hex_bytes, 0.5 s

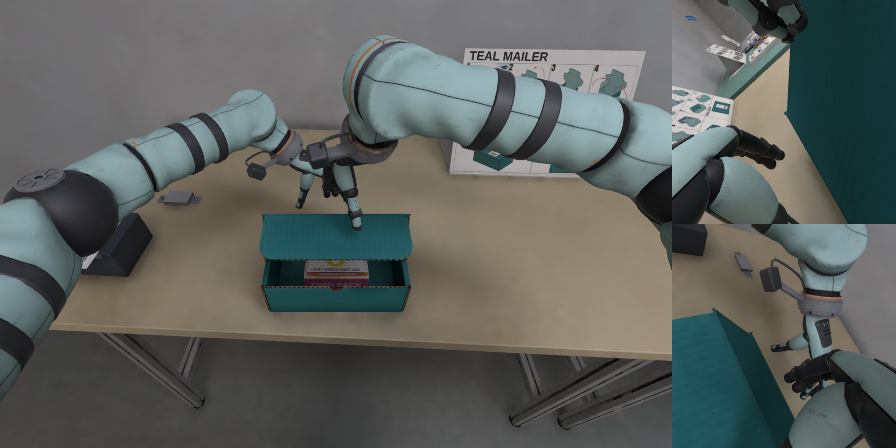R 8 317 333, 3 98 -22, -38 21 90, 81, tips 13 -10 103, 18 90 104, 3 90 105. L -24 424 459, 8 99 -7, -99 8 -8, 81, tips 13 10 103, 17 -88 105, 3 -89 105. Base. Head 0 40. Camera 529, 0 73 68, 100 0 0

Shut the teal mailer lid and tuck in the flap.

90A85894486E7F98A300080080080080080080080080080086F8319817FA7F3809000800800800800800800800800800800800800800800
